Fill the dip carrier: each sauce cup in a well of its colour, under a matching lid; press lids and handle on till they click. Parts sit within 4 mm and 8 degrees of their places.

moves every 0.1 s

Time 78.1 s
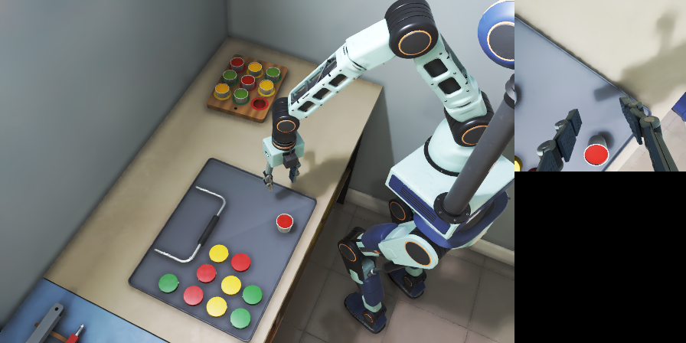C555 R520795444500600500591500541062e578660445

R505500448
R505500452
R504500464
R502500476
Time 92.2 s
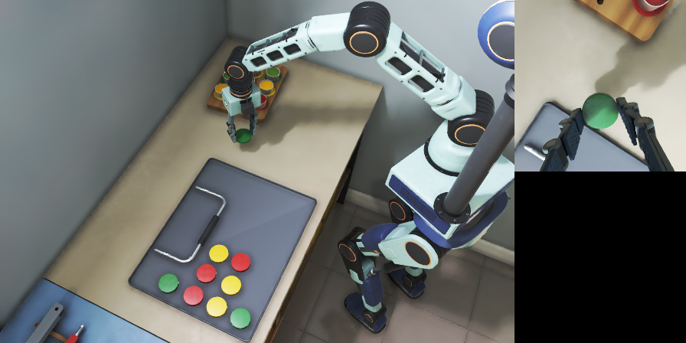C555 R491794490500600500591500542052e562679468

R496501554501501501500
R496501553
R496500554
R496501553
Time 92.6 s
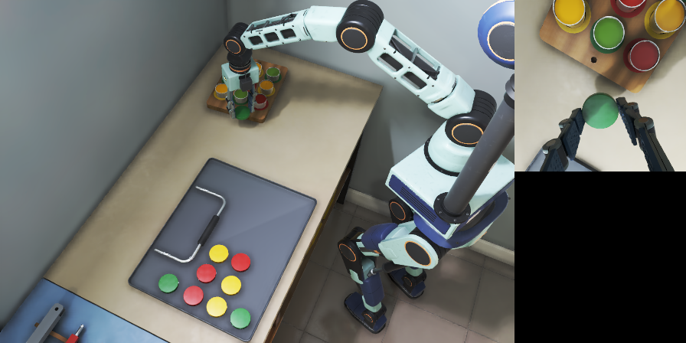C555 R490794517500600500591500541052e561687480

R496501553
R496500552500501500500
R496501548
R497501535
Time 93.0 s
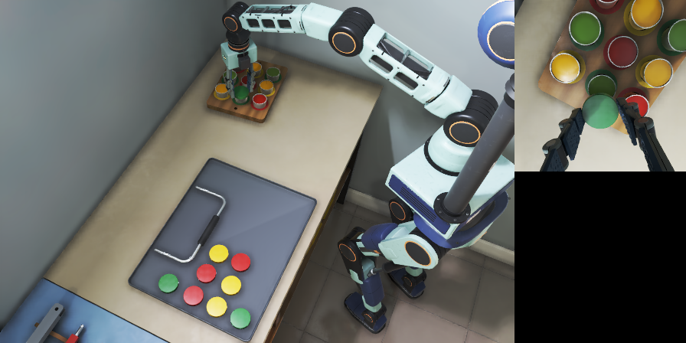C555 R488795538500600499591500541052e559701492

R498500523
R499500511
hold
hold
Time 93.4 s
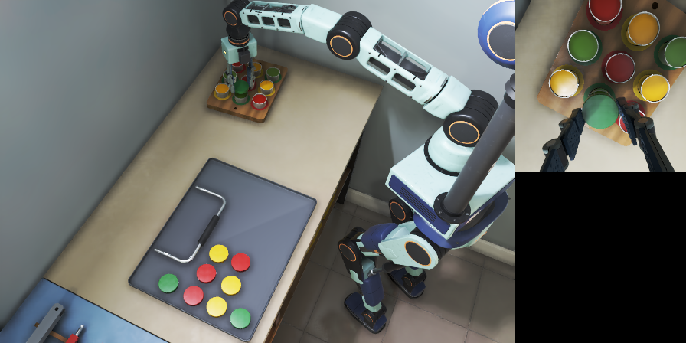C555 R488795543500600500591500541052e559707495

hold
hold
R499506500
R499512500
